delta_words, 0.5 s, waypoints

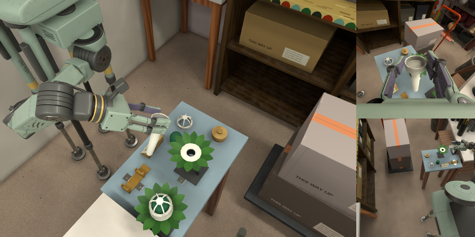R -58 546 401, 81 54 23, 37 -18 -91, 52. Base. Camera 1669, -1 81 59, 100 1 0

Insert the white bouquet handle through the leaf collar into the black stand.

R right 67 down 6 near 9 tipaway 14 cw 4 tipright 16 close 10 B500500500
